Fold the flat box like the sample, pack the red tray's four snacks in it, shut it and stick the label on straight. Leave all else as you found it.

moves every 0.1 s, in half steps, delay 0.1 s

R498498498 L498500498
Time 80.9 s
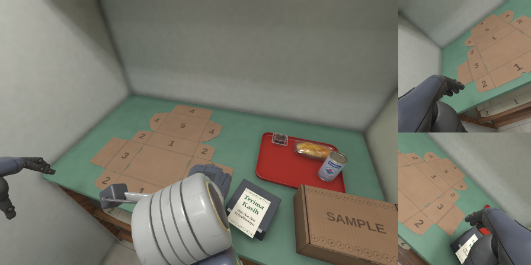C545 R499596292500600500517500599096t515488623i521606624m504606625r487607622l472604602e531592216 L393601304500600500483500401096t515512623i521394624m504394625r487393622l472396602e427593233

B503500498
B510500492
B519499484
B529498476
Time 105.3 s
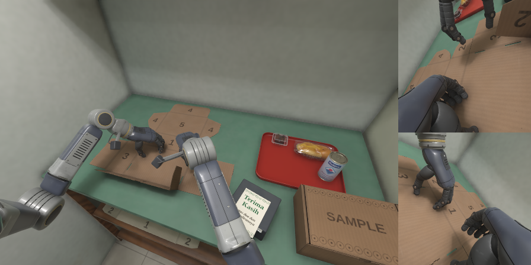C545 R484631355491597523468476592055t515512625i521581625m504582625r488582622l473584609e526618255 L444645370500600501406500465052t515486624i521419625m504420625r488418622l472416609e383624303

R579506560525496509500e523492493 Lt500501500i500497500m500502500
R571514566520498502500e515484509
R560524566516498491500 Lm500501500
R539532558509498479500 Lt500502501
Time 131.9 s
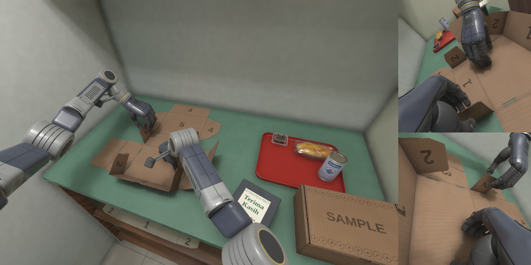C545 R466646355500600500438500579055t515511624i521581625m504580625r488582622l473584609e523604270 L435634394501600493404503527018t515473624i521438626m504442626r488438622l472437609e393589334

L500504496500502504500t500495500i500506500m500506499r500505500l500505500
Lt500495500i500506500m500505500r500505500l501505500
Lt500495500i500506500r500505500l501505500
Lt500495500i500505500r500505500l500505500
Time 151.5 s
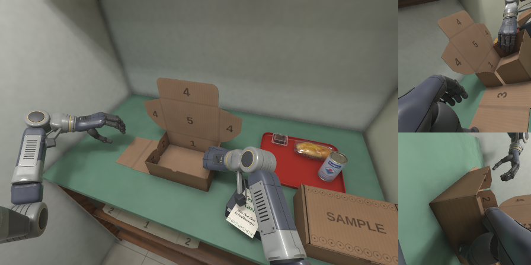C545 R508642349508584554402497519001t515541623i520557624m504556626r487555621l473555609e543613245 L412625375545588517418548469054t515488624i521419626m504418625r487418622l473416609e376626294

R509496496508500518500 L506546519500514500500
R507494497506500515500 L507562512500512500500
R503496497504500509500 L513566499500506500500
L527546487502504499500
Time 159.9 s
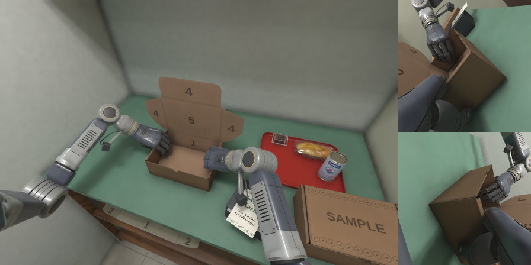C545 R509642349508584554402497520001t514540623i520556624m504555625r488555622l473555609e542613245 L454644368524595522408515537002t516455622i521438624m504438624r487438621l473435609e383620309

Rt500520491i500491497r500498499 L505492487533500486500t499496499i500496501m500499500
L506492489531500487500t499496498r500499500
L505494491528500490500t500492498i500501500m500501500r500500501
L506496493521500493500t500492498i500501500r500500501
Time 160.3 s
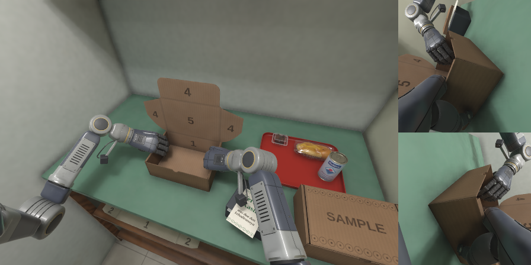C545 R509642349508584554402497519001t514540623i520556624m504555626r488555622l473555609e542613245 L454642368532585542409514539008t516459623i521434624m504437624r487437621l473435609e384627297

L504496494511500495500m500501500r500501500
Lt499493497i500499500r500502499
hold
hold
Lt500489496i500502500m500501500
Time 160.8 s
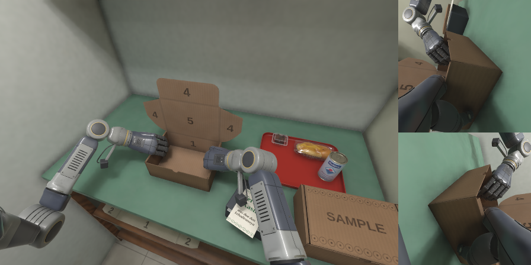C545 R509642349508584554402497519001t514540623i520556624m504555626r488555622l473555609e542613245 L454642368533581548409514539008t517459624i521434624m504439624r487439621l473435609e385630293

Lt501476489i500509497m500504498r500502500
Lt504463478i499517494m500508496r501504499l500501500
L507500495t505462476i499515494m500509496r501505498
L508508492r501506498l500501500
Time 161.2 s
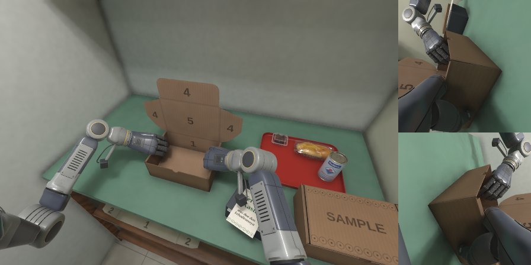C545 R509642349508584554402497519001t514540623i520556624m504555625r488555622l473555609e542613245 L454642368533581548409513539001t517456623i520440623m504440623r488439621l473435609e385630293

L508520492r500505498l500501500
L506530493t505463476l500501500
L507538495i500513495r500504499l500501500
L507540495
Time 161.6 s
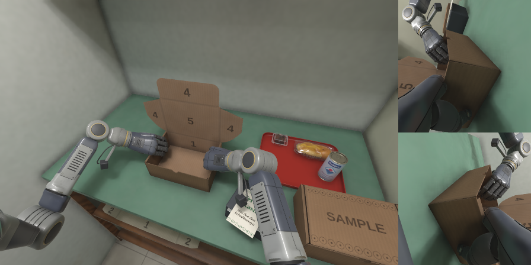C545 R509642348508584554402497519001t514540623i520556624m504555626r488555622l473555609e542613245 L454642368533581548409514538000t515456622i520440623m503440623r487439621l473436609e385630292

Ll500502500
Rt501521491m500494497 Lr501505498
hold
hold
L507526497t505469482i501510496m501507497r500504499
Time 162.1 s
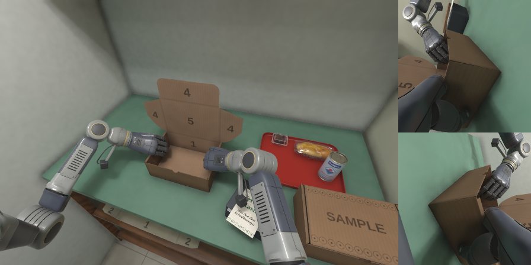C545 R509642348508584554402497520001t514540623i520556624m504555625r488555622l473555609e542613245 L454643368532582547409514538000t514455622i519440623m503440624r488439621l472436609e385629293

L507516497t504476488i501506499m501505499r500503499
L507504497t503484493i501502500m501503500r500502500l500501500
L507496495t502491497i500498501m500501500r500501500
L507494495t501494498i500497501e496500495
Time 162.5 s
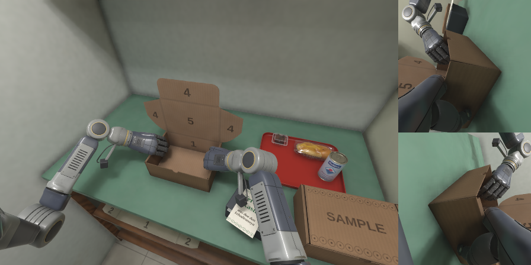C545 R509642349508584554402497520001t514540623i520556624m504555625r488554622l473555609e542613245 L454642368532582547409513539002t515456623i521439624m504439625r487439622l473437609e385629293

Lt500495499i500496501m500499500
Lt499496499i500496501
Lt500497499i500497500
R497502497501500502500t501516494i500493497m500496498r500499500 Lt500497499i500497500
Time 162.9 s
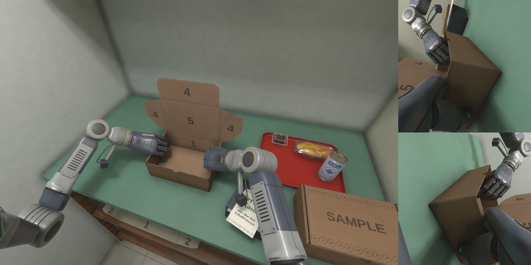C545 R509642349508584554402497519001t514540623i520556624m504555625r488554622l473555609e542613245 L454642368533581548409513539007t515459624i521435625m504438625r487439621l472437609e384629293

R497500497505500507500t500505498i500498499m500498499 Lt500502499i500497500m500497500r500497500l500497500
R497498499506502510500t500499500i500501500m500501500r500501500l500501500 L503496497t500511500i500496501m500492501r500492500l500492500
R500496500507504512500t500498500i500502500m500502500r500502500l500503500 L503494497t500517500i500495501m500490501r500489500l500489500
R502496499509504511500t500498500i500504500m500503500r500504500l500504500 L501490497t499517500r500491500l500491500
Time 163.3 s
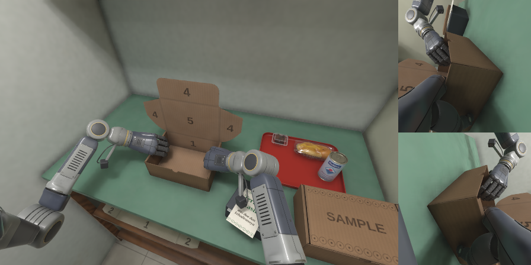C545 R509642349503582557403490521005t514537624i520557624m504557626r488556622l473557609e541615243 L455641367534581548409514540024t515470624i521430625m504431625r487432621l473430609e384629293

R501496497508502508500t500498500i500504500m500503500 L497474499496500502500t500510500
R499498498r500502499l500502500 L495454498492498501500
Rt500500499m500502499 L493432494485496500500
L490418491479490496500
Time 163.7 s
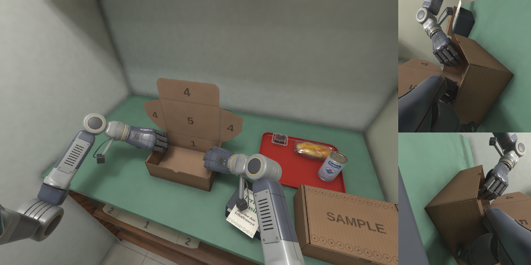C545 R509641349501581559403486521012t515534624i520562624m504560626r488559622l473560609e540617242 L454632367532584543409516537037t515479624i521428626m504428626r487427621l473425609e382626299

L477416492474476494500t500499500
Rm500499500 L466422492468462491500
Rt500497501i501500501m500501500r500503500l500504500 L456440494470450491500e481494497
Rt501501500i501501500m500499500r500498500l500499500 L450458495470442491500
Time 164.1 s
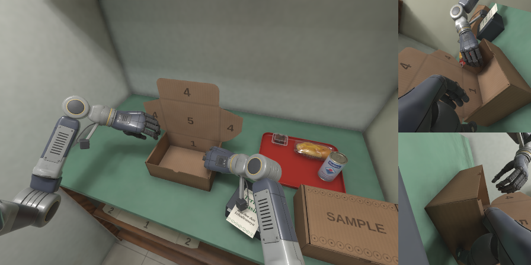C545 R509641349501581559403486521013t515534623i520562625m504561625r488560622l473560609e540617242 L448617366529590533404526513036t515479624i521428626m504428626r487427621l473425609e380623303

Rt501506499i500498500l500499500 L448464495470440491500
Ri500498499m500498499 L449466497473440492500
Rt501507498i500497499m500498499l500499500 L451468496474442494500
Rt500504499l500498500 L454468498475446493500
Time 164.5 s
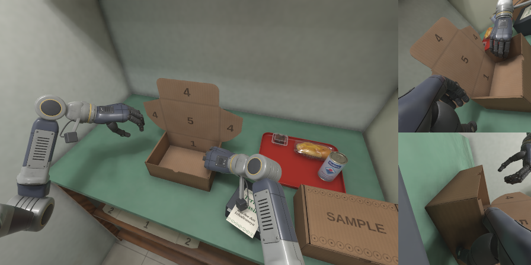C545 R509641349501581559403486521010t515536623i521561624m504560625r488559622l473560609e540617242 L436609365521595524412529464036t515479624i521428626m504428626r487427621l473425609e377624299

Rt500502499i500500501m500499500 L462474496480456493500
Rt500501500 L472482496485470495500
Rt500501500i500501500 L487490499493484499500
Rt500501500
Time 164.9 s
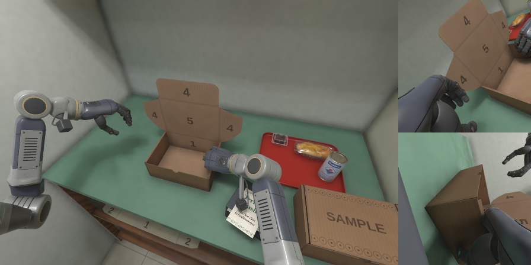C545 R509641349501581559403486521010t515535623i521561625m504559625r488559622l473559609e540617242 L429604365519597517428526436036t515479624i521428626m504428626r487427621l473425609e376622300

Rt500501500i500501500
Rt500500501
hold
Rl500499500
L500498496
R500498496l500498500
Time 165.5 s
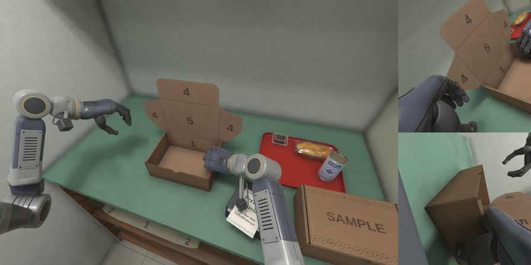C545 R509641349501581559403486521011t515534625i521562625m504559625r488558622l473558609e540617242 L429604365519597517428525436036t515479624i521428626m504428626r487427621l473425609e375622300

L500498496
Rl500499500
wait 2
R502500499t501505498i500498500m500498500
R504502498500498500500t501510497i500495499m500497500r500499499 L501498497
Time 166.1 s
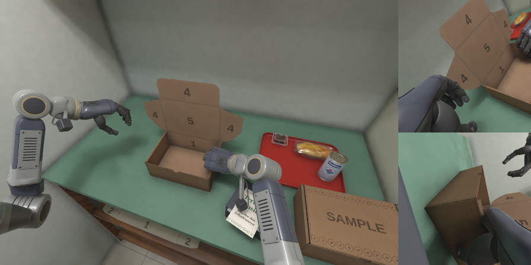C545 R509641349501581559403486521011t515534625i521562625m504559625r488558622l472557609e540617241 L429604364519597517428525436036t515479624i521428626m504428626r487427621l473425609e376622300

Rt502515495i500492498m500495499r500498499l500499500
R501502497
R501502497t501512496m500496499l500497499
Ri499496499l501497499
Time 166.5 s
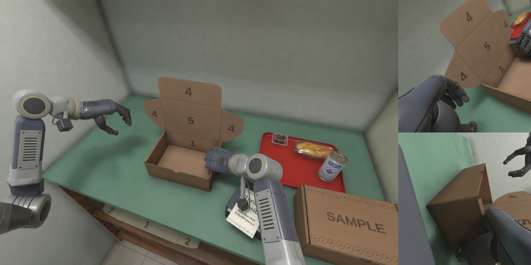C545 R509642349501581559403486520002t515539623i521557624m504556625r488557621l472557610e540617242 L429604364519597517428525436036t515479624i521428626m504428626r487427621l473425609e376622300

hold
Rt502512496m501496499
Rt501509497m501497499
R499500498t500503499i500499499m500499499l500499500
R499498498t500499500i500501500m499501500r500501500l500501500
Rt500498500i500502500m499502500r500503500l500502500
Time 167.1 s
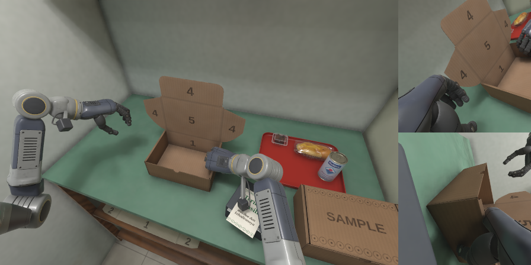C545 R509642349501581559403486520003t515539624i520556624m504556625r488557621l472556609e540617242 L429604364519597517428526436036t515479624i521428626m504428626r487427621l473425609e376622300

R499496498t500497500i500503500m500503500r500504500l500503500
hold
hold
Rl500501500
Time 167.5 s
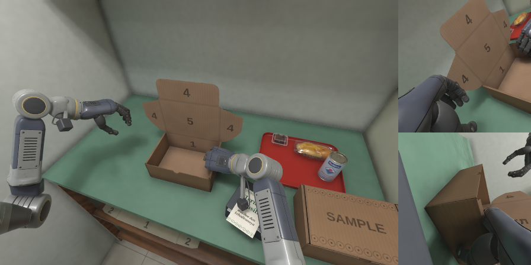C545 R509641349501581559403486520011t515534624i520560624m504560625r488561621l472560609e540617242 L429604364519597517428525436036t515479624i521428626m504428626r487427621l473425609e376622300

Rt500501499
R499504498
R499508498
R501510497
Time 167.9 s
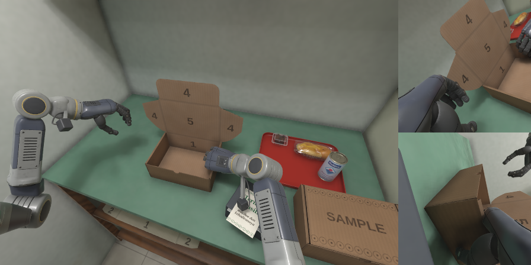C545 R509642349501581559403486521011t515534623i520560624m504560625r488561621l472560609e540617242 L429604364519597517428525436036t515479624i521428626m504428626r487427621l473425609e376622300

R501512497t501502500
R501512497
Ri501500500
Rt501503500
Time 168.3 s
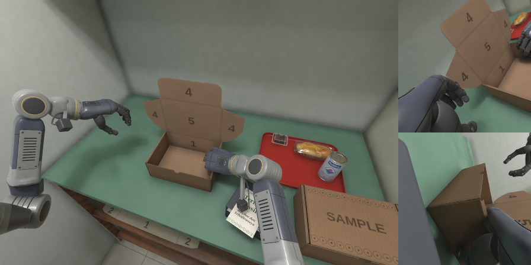C545 R509642349501581559403486521011t514534624i520560624m504560625r488561621l472560609e540617242 L429604364519597517428526436036t515479624i521428626m504428626r487427621l473425609e376622300

hold
Rt501499500i500499501m500496500r500497501l500495500
R499510498t501498500i500498501
Rm501500500r500496500l500494500
R501512497i500495500r500494500
